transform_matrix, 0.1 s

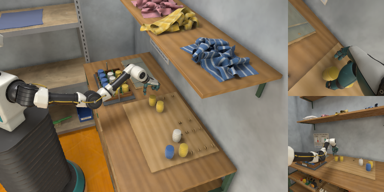R 577 -628 114, 0 0 -100, 86 -51 0, 76, tips 15 1 124, 24 92 126, 6 92 125, -10 40 66, -21 39 60. Base. Camera -552 -1086 1116, 69 31 -65, 41 -91 0
matrix: 0.509 0.861 -0.002 0.577 0.861 -0.509 0.002 -0.628 0.001 -0.003 -1.000 0.114; gripper: 0.076; thumb: 0.015 0.001 0.124; index: 0.024 0.092 0.126; middle: 0.006 0.092 0.125; ring: -0.010 0.040 0.066; little: -0.021 0.039 0.060
base: 0.000 0.000 0.000

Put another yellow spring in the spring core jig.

matrix: 0.515 0.857 -0.002 0.569 0.857 -0.515 -0.003 -0.647 -0.003 0.000 -1.000 0.114; gripper: 0.077; ring: -0.010 0.040 0.065
base: 0.000 0.000 0.001
